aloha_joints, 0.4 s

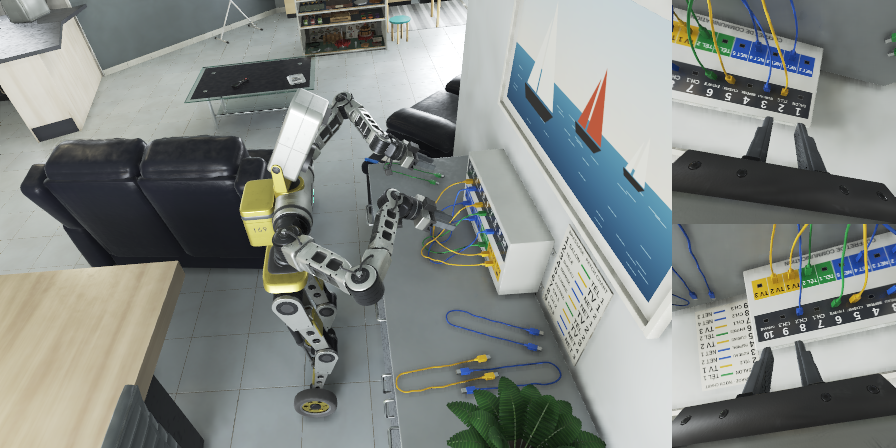R joints 99 48 -84 121 44 -81 75, 536 -160 1203, 87 0 -50, 0 100 0, 30. L joints 119 46 -107 121 49 -70 86, 536 159 1201, 87 0 -50, 0 100 0, 30. Torso joints 474. Base. Camera 261 -1130 2114, -5 74 -67, 99 -2 -10
[2.083, 0.809, -1.872, 2.116, 0.858, -1.227, 1.494, 0.27, 1.731, 0.834, -1.460, 2.115, 0.775, -1.411, 1.314, 0.27, 0.474, 0.000, 0.000, 0.000]

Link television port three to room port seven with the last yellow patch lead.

[2.083, 0.806, -1.871, 2.115, 0.859, -1.228, 1.494, 0.27, 1.731, 0.839, -1.459, 2.118, 0.776, -1.410, 1.313, 0.27, 0.474, 0.000, 0.000, -0.088]
